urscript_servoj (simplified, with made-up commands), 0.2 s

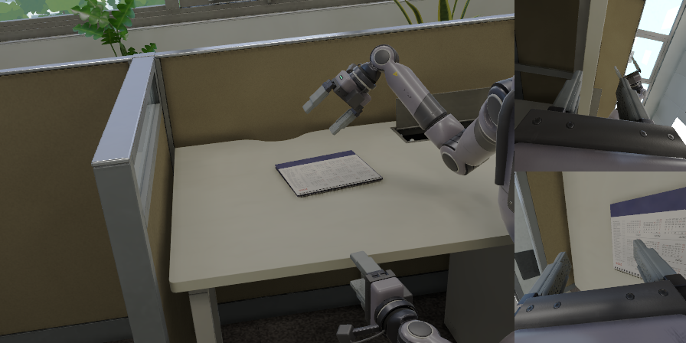R joints -10 46 72 95 -117 94 42, 300 -688 155, 73 -11 -67, -68 -20 -71, 94. L joints 19 -5 -59 77 -80 24 3, 339 -242 8, 14 -99 -1, 0 -1 100, 52. Torso joints 272. Camera 581 556 618, -8 -90 -43, -99 12 -8
right: servoj([-0.1751, 0.8071, 1.2488, 1.6629, -2.0355, 1.6370, 0.7291])
right: rq_move(0)
left: servoj([0.3241, -0.0908, -1.0284, 1.3368, -1.3919, 0.4114, 0.0463])
left: rq_move(114)
set_torso([0.272])

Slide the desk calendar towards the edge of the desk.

right: servoj([-0.1538, 0.8529, 1.2334, 1.5025, -2.0653, 1.6067, 0.7834])
